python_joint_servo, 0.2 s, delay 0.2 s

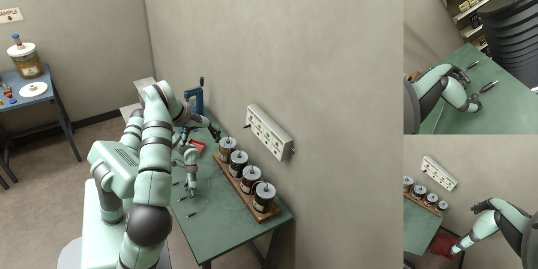R joints 168 35 -93 69 164 -120 109, 338 63 1395, 0 0 -100, 100 0 0, 81, tips 13 -10 103, 18 89 104, 3 90 105. L joints 50 91 -76 111 -63 55 96, 323 306 809, -30 -6 -95, -21 98 0, 17, tips 13 -19 91, 14 -61 91, 6 -37 62. Torso joints 223. Base. Camera 212 -526 1981, 16 71 -68, 97 -24 -2
right.servo_j([2.939, 0.609, -1.620, 1.204, 2.862, -2.089, 1.903])
right.gripper.move(0.081)
right.move_thumb(0.013, -0.010, 0.103)
right.move_index(0.018, 0.089, 0.104)
right.move_middle(0.003, 0.090, 0.105)
left.servo_j([0.880, 1.580, -1.333, 1.939, -1.095, 0.956, 1.668])
left.gripper.move(0.017)
left.move_thumb(0.013, -0.019, 0.091)
left.move_index(0.014, -0.061, 0.091)
left.move_middle(0.006, -0.037, 0.062)
torso.move(0.223)
base.move(0.000, 0.000, 0.000)

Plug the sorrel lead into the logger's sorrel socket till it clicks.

left.servo_j([0.842, 1.555, -1.345, 1.930, -1.095, 0.905, 1.664])
left.gripper.move(0.010)
left.move_thumb(0.014, -0.024, 0.091)
left.move_index(0.015, -0.056, 0.092)
base.move(0.000, 0.000, -0.001)
